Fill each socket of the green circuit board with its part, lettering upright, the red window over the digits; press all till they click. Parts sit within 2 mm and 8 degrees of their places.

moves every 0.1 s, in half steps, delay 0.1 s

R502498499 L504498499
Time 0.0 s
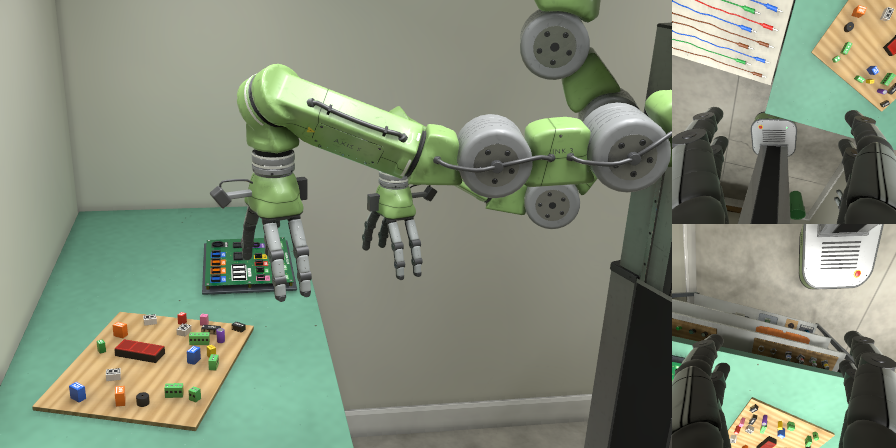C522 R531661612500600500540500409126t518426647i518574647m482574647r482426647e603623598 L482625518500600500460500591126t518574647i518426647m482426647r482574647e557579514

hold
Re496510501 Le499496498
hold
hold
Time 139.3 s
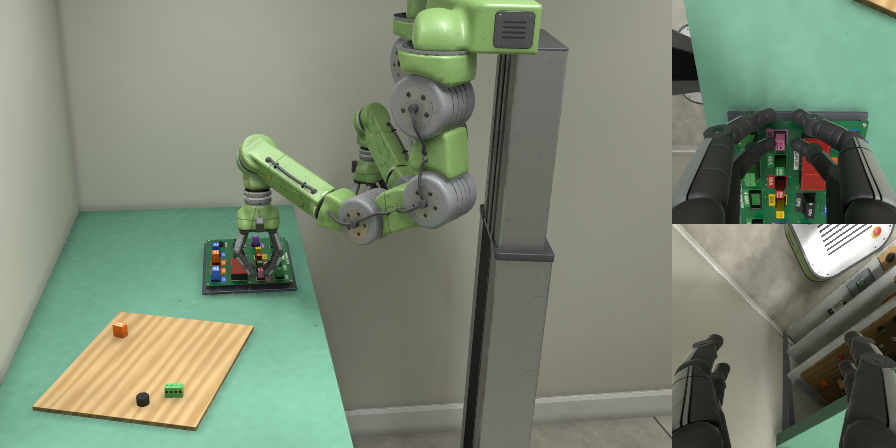C522 R526692756500600500446500416126t518426647i518574647m482574647r482426647e552655688 L461686653501599489400500491020t518518647i518482646m482482647r482518646e521639613

L459488384490536500500
L456494379490538500500
L455498377491540502500
L455498377490540503500
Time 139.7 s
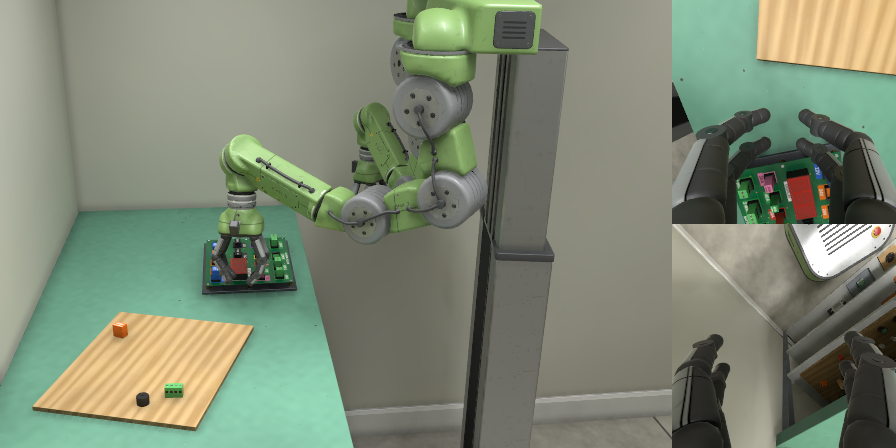C522 R526692755500600500446500416126t518426647i518574647m482574647r482426647e552655688 L452683629497599483401500517029t518523647i518477646m482477647r482523646e522637606

L456498379488538504500
L456498379488538504500
L455498380489538506500
L455498380491540508500
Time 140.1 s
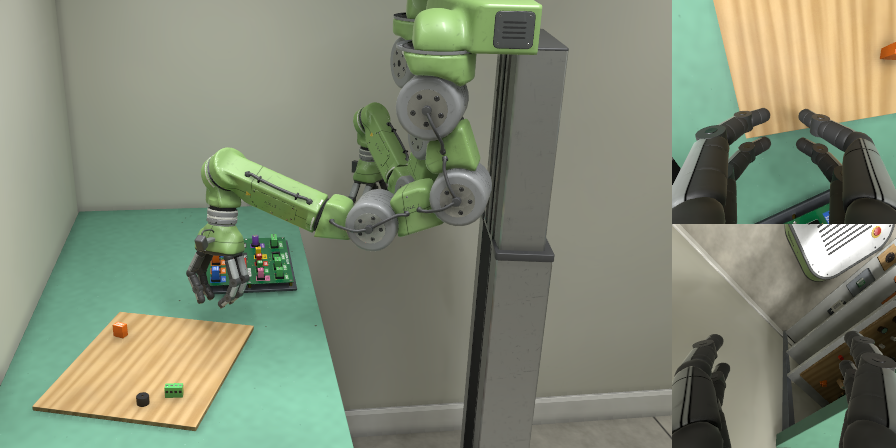C522 R526692755500600500446500416126t518426647i518574647m482574647r482426647e552655688 L444683607491597479408500540030t518523647i518477646m482477647r482523646e523637601

L456498379491540508500
L459498379491538508500
L458498380491538508500
L458498380492540509500
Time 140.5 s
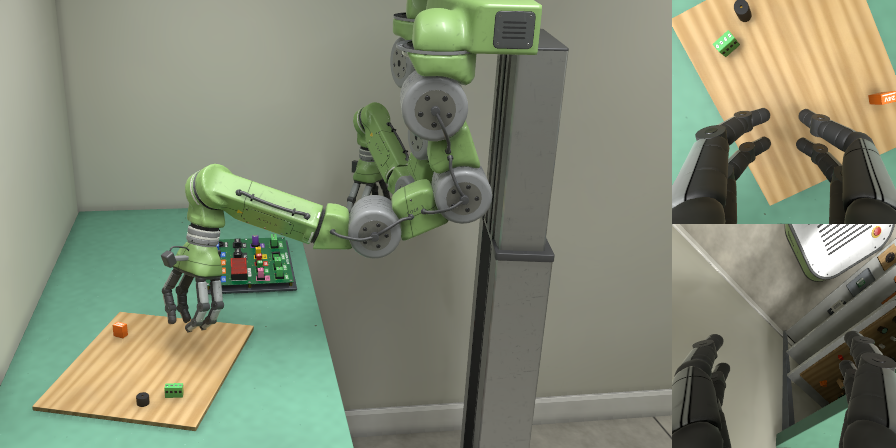C522 R526692755500600500446500416126t518426647i518574647m482574647r482426647e552655688 L434683582481596477423500564030t518523647i518477646m482477647r482523646e522639595

L458498380493540508500
L459500382495538509500
L461502388495536509500
L466510399495532509500
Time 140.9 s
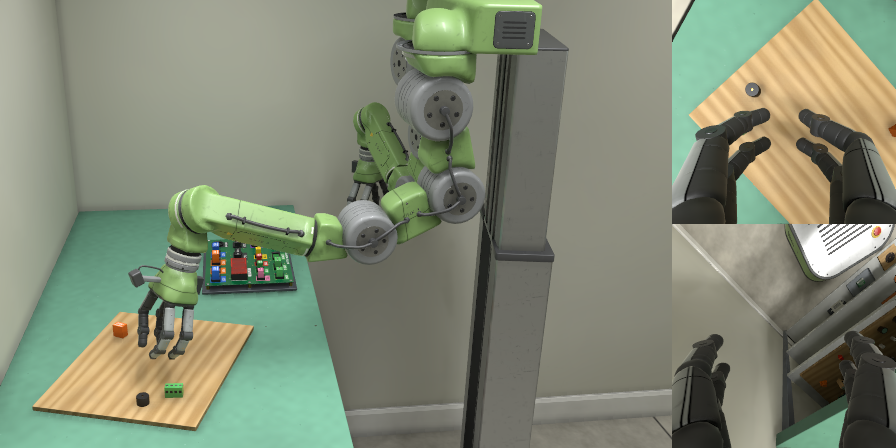C522 R526691755500600500446500416126t518426647i518574647m482574647r482426647e552655688 L424683554469593481446500584030t518523647i518477646m482477647r482523646e516638586

L475518428496524508500
L485524456497514505500
L494516479498506504500
hold
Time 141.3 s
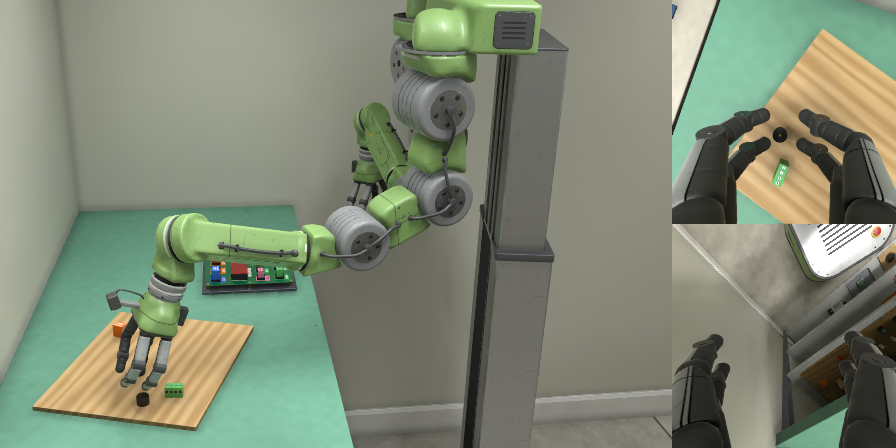C522 R526691755500600500446500416126t518426647i518574647m482574647r482426647e552655688 L420687541464592484459500591030t518523647i518477646m482477647r482523646e513639581

hold
hold
hold
hold
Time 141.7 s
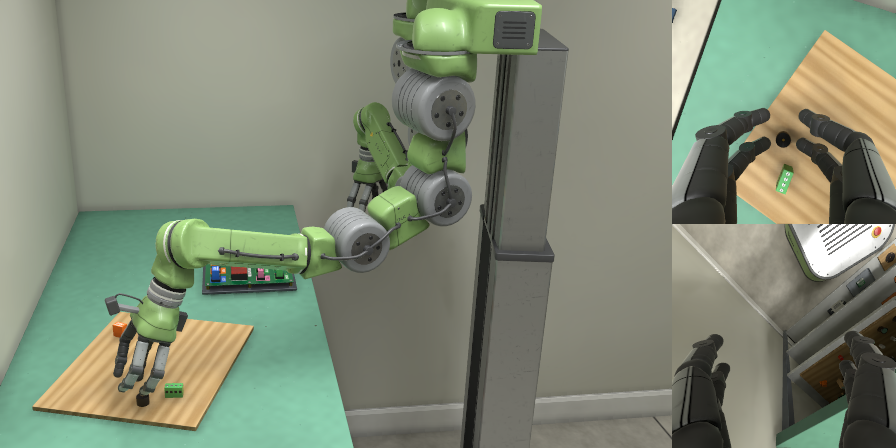C522 R526691755500600500446500416126t518426647i518574647m482574647r482426647e552655688 L419687541462591484459500591030t518523647i518477646m482477647r482523646e513639581

L501500502
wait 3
L503512500
L503524500t500497500i500502500m500502500r500498500
L503532500t500497499i500504499m500504499r500496499
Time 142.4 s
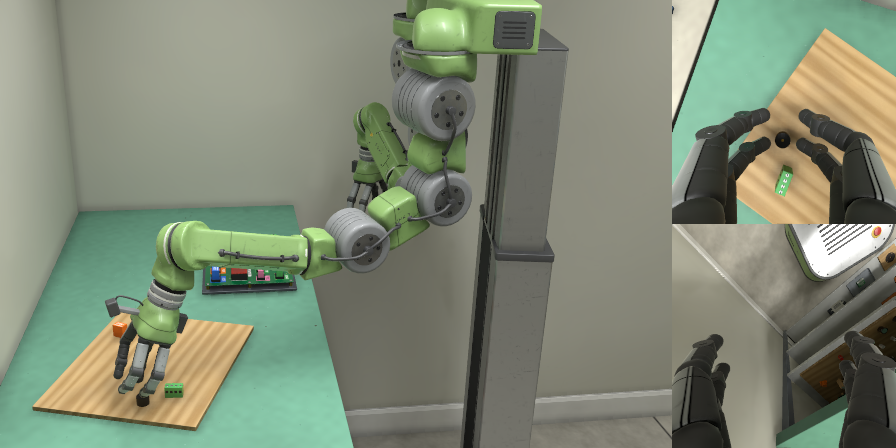C522 R526691755500600500446500416126t518426647i518574647m482574647r482426647e552655688 L419690541463591484459500591029t518522647i518477646m482477647r482522646e513640581

L503530500t500494498i500509497m500509497r500491497
L503520500t500496500i500503500m500504500r500497500
L503510500t500500501m500500501
Lt500498499i500503499m500504499r500496499
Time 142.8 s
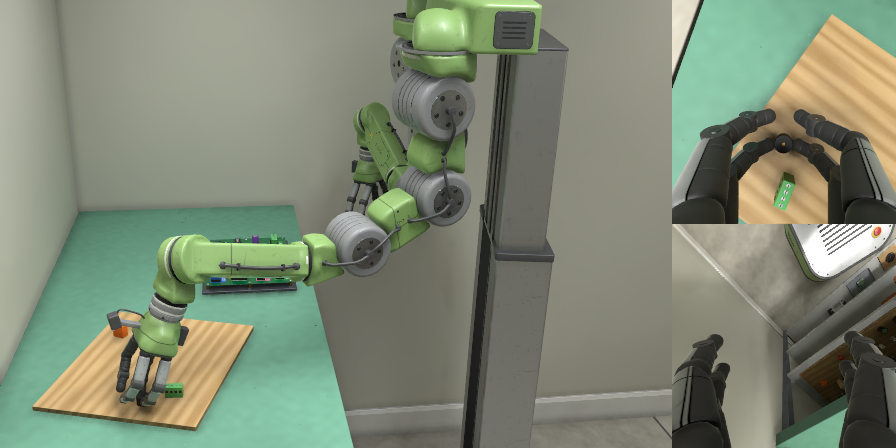C522 R526691755500600500446500416126t518426647i518574647m482574647r482426647e552655688 L420694541463591484459500591019t518518646i518482646m482482646r482518646e514641582

Lt500495498i500509497m500510497r500490497
Lt500494497i500509496m500511496r500490496
L500494500t500494498i500508497m500512496r500489496
L501472502i500504499m500511496
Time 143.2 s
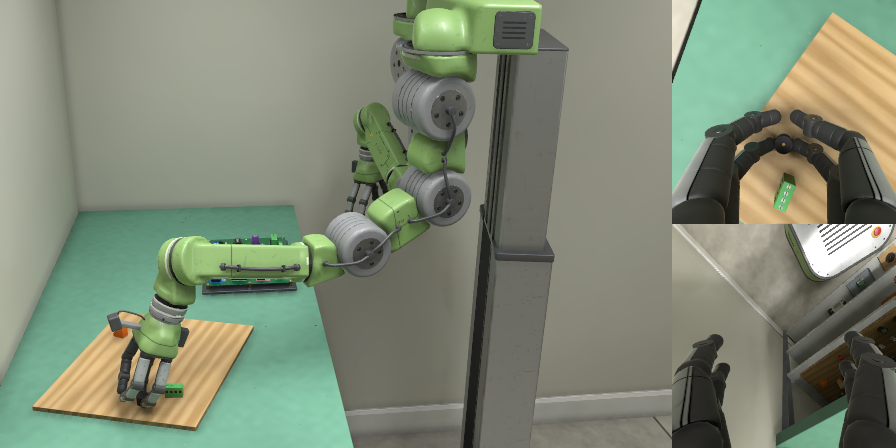C522 R526691755500600500446500416126t518426647i518574647m482574647r482426647e552655688 L420695541463591484459500591006t518513644i518490642m482483645r482517645e514641582

L502448512500502500500t500498500
L505436545500506500500
L507438582500512500500
L507458615499516498500t500507504i500490505m500499502r500501502
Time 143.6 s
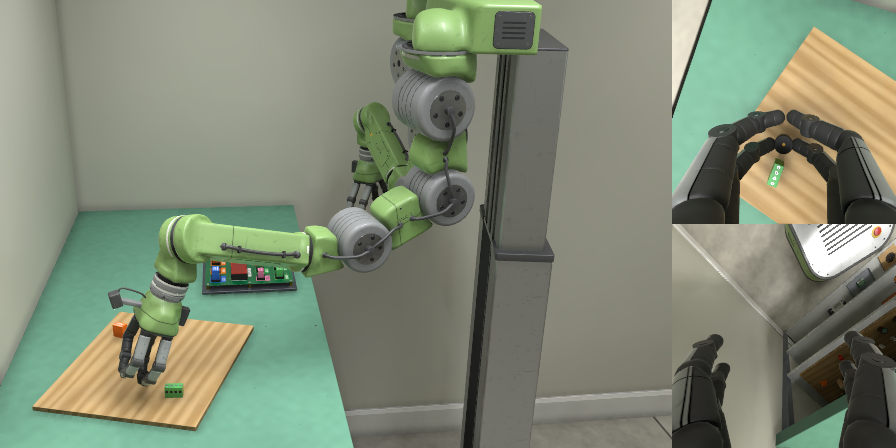C522 R526691755500600500446500416126t518426647i518574647m482574647r482426647e552655688 L420683549462591485463500593001t518510643i518493642m482484645r482517645e516639585

L508482632500518500500t500507503
L509496639502518499500
L509498636502520499500i500497501
L509500636502520499500r500498500
